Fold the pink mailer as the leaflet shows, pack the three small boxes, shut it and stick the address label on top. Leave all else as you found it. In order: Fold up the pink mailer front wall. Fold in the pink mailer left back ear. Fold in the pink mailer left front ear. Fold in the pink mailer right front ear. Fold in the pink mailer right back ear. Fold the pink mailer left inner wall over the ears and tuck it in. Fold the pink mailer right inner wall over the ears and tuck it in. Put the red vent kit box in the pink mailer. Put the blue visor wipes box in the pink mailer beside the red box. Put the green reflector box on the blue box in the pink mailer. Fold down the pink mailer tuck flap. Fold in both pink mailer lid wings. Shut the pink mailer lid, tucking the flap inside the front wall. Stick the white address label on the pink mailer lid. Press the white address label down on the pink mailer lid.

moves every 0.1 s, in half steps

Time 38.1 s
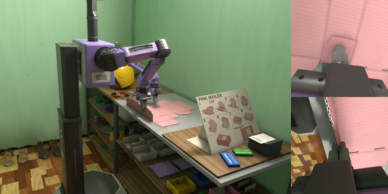C517 R500650658501600501586499552007e522537601 L525658711511595470416493446000e446567742

hold
R511470505488500516500e504500485
R521438512479502531500e507498473
R534412518473502541500e506502479
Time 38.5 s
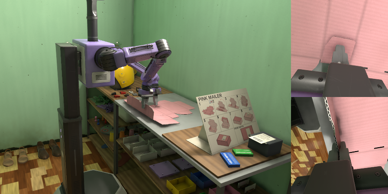C517 R502644659490599493585512551007e523537599 L525658711511595470416493446000e446567742

R541410523471502546500e502508498
R550412530473502545500e497512523
R557418538473502545500e491522545 L498518502
R565428543473502545500
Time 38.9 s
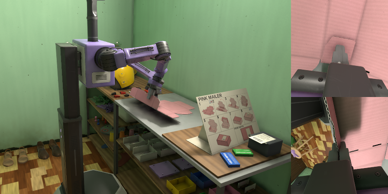C517 R511629664463590477577544546007e522540602 L525658711512595470416493446000e446567742

R570438544473502543500
R567452543478502539500
R561464539482502532500
R544478529488502521500
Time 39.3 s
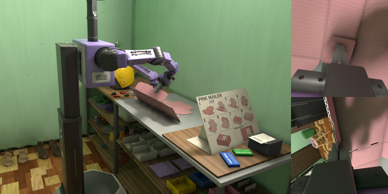C517 R522620670443575465564567539007e516550618 L525658711512595470416493446000e446567742

hold
R511496507
hold
hold
